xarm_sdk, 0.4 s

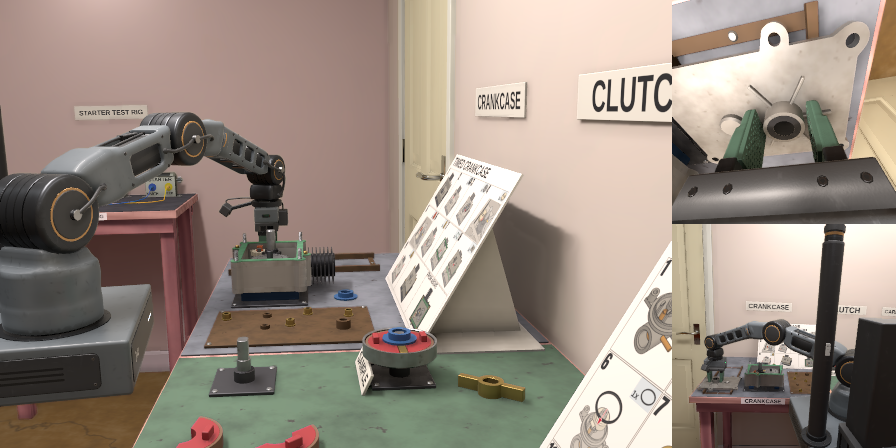R 417 516 34, 0 0 -100, 13 99 0, 45. Base. Camera 315 -974 354, 17 97 -17, 98 -18 -2
arm.set_servo_cartesian([416.8, 516.3, 34.1, -179.8, -0.2, 172.4])
arm.set_gripper_position(403)
base.move(0.0, 0.0, 0.0)

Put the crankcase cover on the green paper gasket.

arm.set_servo_cartesian([416.9, 516.5, 36.1, -179.8, -0.1, 172.4])
arm.set_gripper_position(234)
base.move(0.1, 0.0, 0.0)
